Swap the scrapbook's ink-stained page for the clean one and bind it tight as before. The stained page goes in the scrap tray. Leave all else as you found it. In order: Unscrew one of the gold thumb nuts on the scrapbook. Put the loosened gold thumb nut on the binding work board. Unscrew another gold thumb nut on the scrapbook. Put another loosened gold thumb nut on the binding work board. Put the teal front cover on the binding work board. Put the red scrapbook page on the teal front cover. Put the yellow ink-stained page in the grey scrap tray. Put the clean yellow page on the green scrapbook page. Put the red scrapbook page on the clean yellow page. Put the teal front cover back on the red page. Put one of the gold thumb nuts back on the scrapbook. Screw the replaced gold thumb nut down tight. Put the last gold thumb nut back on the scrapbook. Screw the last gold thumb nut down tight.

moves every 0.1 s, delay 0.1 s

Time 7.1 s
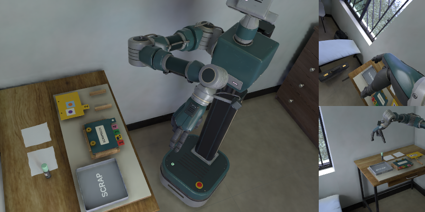C550 R541698388501600500436501424096t515488623i523606624m506606625r490540568l478538561e500675464

R503501500500500499500l501501499
R504504500501500496500r500501499
R506507501501500493500e497503503
R508509501501501489500e495502506
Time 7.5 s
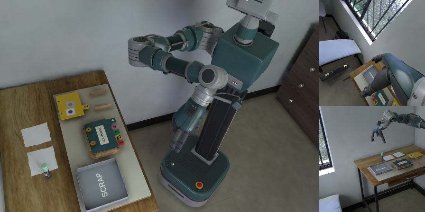C550 R542700388505600501436504424096t515488623i523606624m506606625r490540566l479539560e500676464

R511511502501502486500e494504507
R513513503502502483500e494506507
R515513503503503480500e493508508
R517512503503505476500e493510508
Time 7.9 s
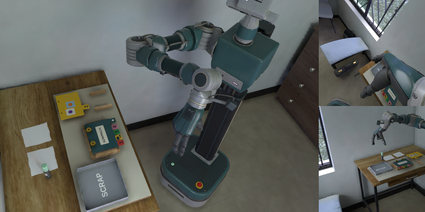C550 R546704389523597502436517425096t515488623i523606624m506606625r490540566l479539560e498678467

R520510504504507472500e491512511
R520507505505508469500e491511512
R520503504506511467500e489511516
R520498503507513464500e489513517
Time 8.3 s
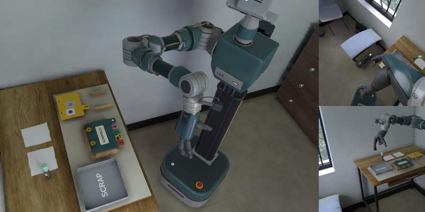C550 R556707391564577503444550434096t515488623i523606624m506606625r490540566l479539560e493683473

R517492501508516461500e490513517
R512486498510519458500
R505480495512521456500
R496476491514523455500e489509523
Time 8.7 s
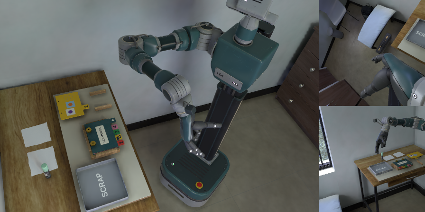C550 R563701390595528489470584455096t515488623i523606624m506606625r490540566l479539560e489692480

R486474486515525453500e489501527
R473473483517528452500e491509525
R460478481519529451500e492517526
R446483479521530450500e493514526
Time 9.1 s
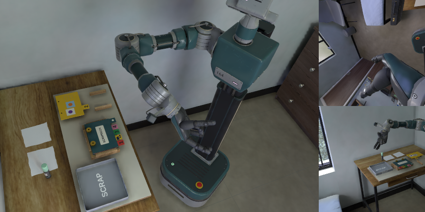C550 R553688382582469452523595479096t515488623i523606624m506606625r490540566l479539560e485694491

R434492480522530449500e494514527
R425503483522531448500e495512527
R417515488522532448500e496512527
R413528496522532448500e497512528
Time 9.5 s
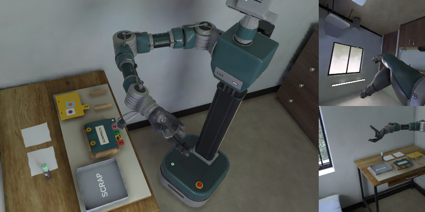C550 R521685373517451414577560481096t515488623i523606624m506606625r490540566l479539560e483699502

R413540505522532448500e498511528
R416551515521532449500
R422559524520531451500
R430564533520531453500
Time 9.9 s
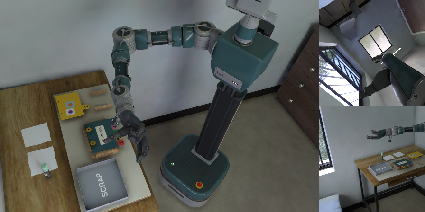C550 R485702375457487411589510456096t515488623i523606624m506606625r490540566l479539560e483702511

R440566540519531454500e501504524
R451565545517530457500e502506522
R462562548515529460500e502504520
R471555549513528463500e502502518
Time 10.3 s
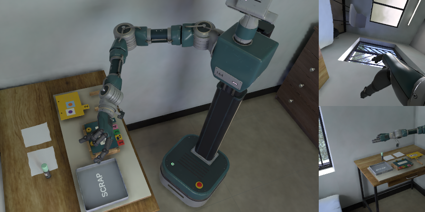C550 R455737395436554446548474417096t515488623i523606624m506606625r490540566l479539560e484705523

R479549548512526466500e502501516
R486543546511524469500e502500514
R493537543510522471500e502499513
R498531539509519474500e502500511
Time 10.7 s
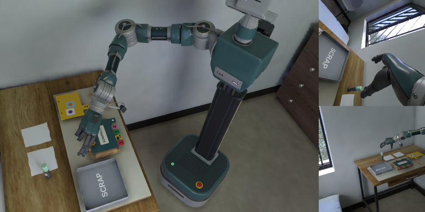C550 R447759417458588478500476403096t515488623i523606624m506606625r490540566l479539560e485705530

R501525534507517478500
R503520530506515481500
R504516526506513484500
R504512521505510487500
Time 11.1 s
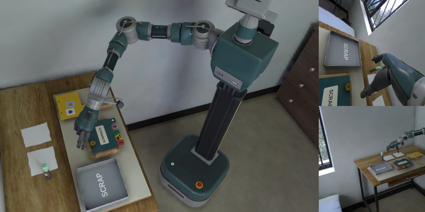C550 R448770432486599494471490405096t515488623i523606624m506606625r490540566l479539560e486705535

R505509515504508490500
R504505510502505493500
R503502506501503496500
hold
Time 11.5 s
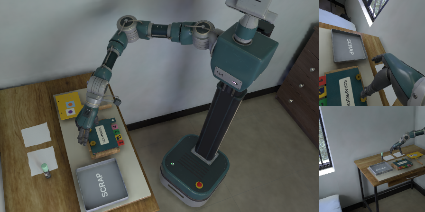C550 R450774438499600499461499408096t515488623i523606624m506606625r490540566l479539560e486705536

hold
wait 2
R502499500
R503499500
R503498500
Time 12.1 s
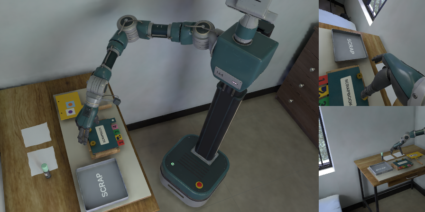C550 R450774438500600500460500408096t515488623i523606624m506606625r490540566l479539560e486705536

hold
R502499500
hold
R502500500t500502501i500495501m500498500
R502504500t500507501i500489501m500492500
R502509499t500511501i501486501m500488500
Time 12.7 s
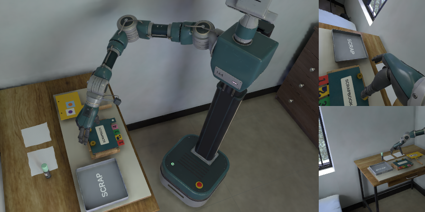C550 R450774438500600500460500408096t515488623i523604625m506606625r490540566l479539560e486705536

R502513499t500512501i501488500m500488500
R502513499t500512500i500489500m500488500
R503513499t500512500i500489500m500488500
R503513499t500512500i500488500m500488500
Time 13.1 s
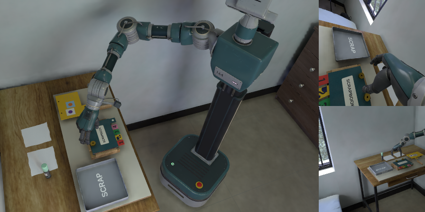C550 R451779437500600500460500408069t515504625i524586626m506590625r490540566l479539560e486708535

R502513499t500512500i500489500m500488500
R502513499500501500500t500511500i500495500m500488500
R502514499t500510500i500494500m500495500
R503513499t500502500m500495500
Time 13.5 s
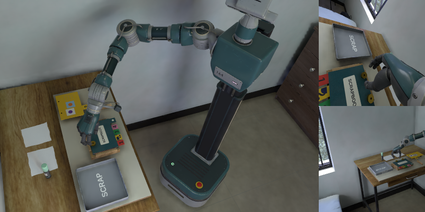C550 R451785437500600500460500408044t515517625i524575626m506576625r490540566l479539560e486709533

R502512499t500503500i500497500
R502511500t500506499i500496499m500495499r500500499l500500499
R502510500t500501500i500500499m500499500r500499500l500499500
R502509500t500501500i500501500r500499500
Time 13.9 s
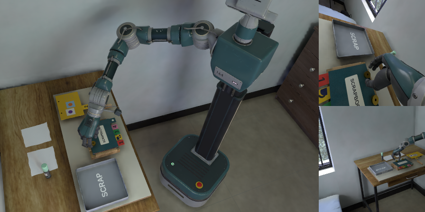C550 R451791437500600500460500409031t515524624i524569625m506570625r490540566l479539559e487712531

R501507500t500499500r500500501
R501505500r500501500
R502502500
hold
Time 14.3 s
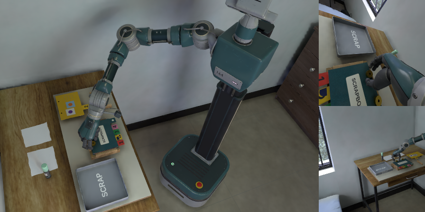C550 R451794437500600500460500409033t515523624i524571625m506571625r490540566l479539560e487714531

hold
hold
R491499505l500501500
R483499510t500508499i499496500m500496499r500500499l500501499
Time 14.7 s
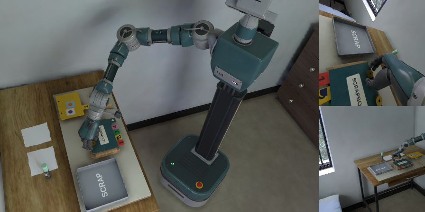C550 R450794437500600500460500408033t515523624i524571625m506571625r490540566l479539560e487714531

R488499514t500502500i500498500m500498500r500499500l500501500
R501499513t500507499i500496499m500496499r500500499
R515499503500500500500t501517495i499491497m500491497r500500497l500500498e500496505
R524499492t500498500i500500501m500500501r500500501l500499500e499498499
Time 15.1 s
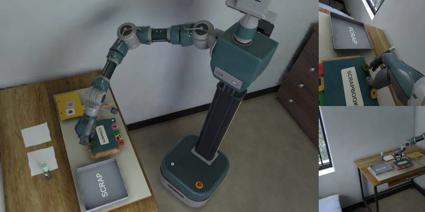C550 R448794442500600500459500409020t515532623i523568625m506565624r490540565l478540559e487712534

R532499487t500493502i501500501r500500501
R537501488500499499500m500505502
R523501489m501499499
R506501488m501495498
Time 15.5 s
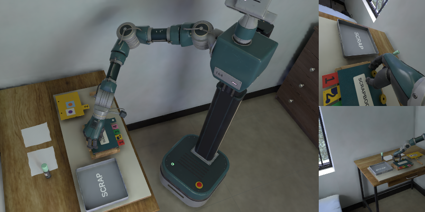C550 R458794436500600500459500409028t515526625i524568626m506569626r490540566l478539559e487713533

R494500485
R491500485
R486499495
R481498507
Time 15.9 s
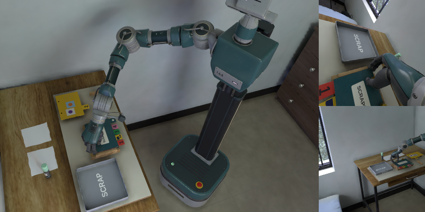C550 R454794431501600500460500409028t515525625i524568626m507568625r490540566l478539559e486714527

R479498510
R478499509t495500499
R483499513t490504499
R492499518t489509498
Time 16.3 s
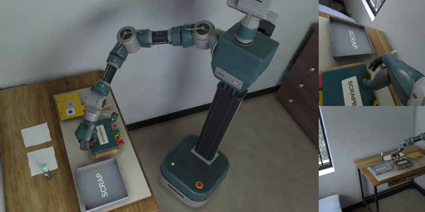C550 R446794436501600499459500409032t516522625i524568626m507568625r490540566l478539559e486714528

R502499519t496505499
R509498515t501501500
R517498503
R525499492e499498499
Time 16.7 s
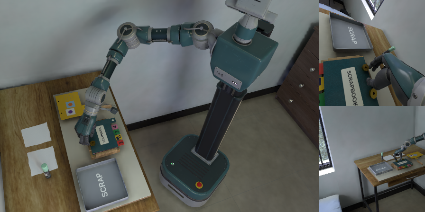C550 R447794442500600499459499409028t513526624i524569626m507568625r490540566l478539559e487713533

R532500487i500498499m500501500
R533500488i500494498
R521500489i500496499m500497499
R505500488i500499500m500495499
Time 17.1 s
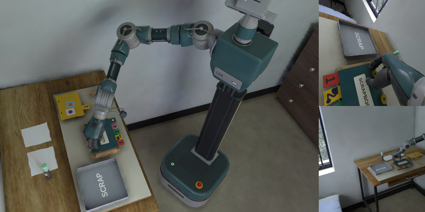C550 R458794436500600500459500409028t515525624i524568625m507570625r490540566l478539559e487713533

R494500485i500500501m500499500
R491500485i500501500
R486499496
R481499507
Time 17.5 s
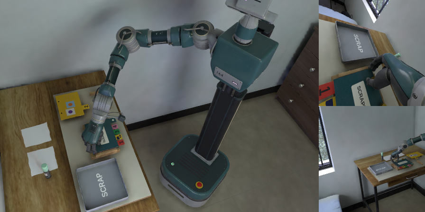C550 R455794431501600500460500409028t515525624i524568625m507568625r490540566l478539559e486714528

R478499510
R478499509
R483499514t490503499
R491499518t489509498
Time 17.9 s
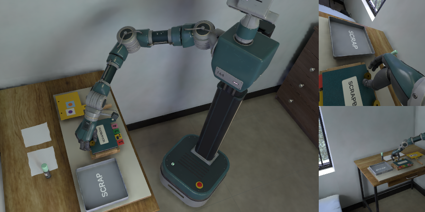C550 R446794436501600499459500409032t517521625i524568625m507568625r490540566l478539559e486714528

R502499519t496505499
R509498514t500501500
R518498503t502500500
R525499492
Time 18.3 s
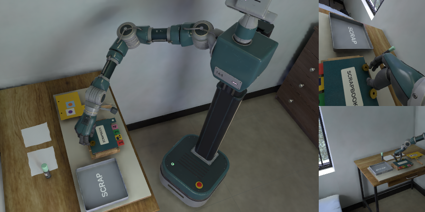C550 R448794442500600499459499409029t514526624i523570625m507568625r490540566l478539559e487712534

R531500488t501499500e499499497
R533500489i501494499
R521500489i500496500
R506501488i500499500m500494499
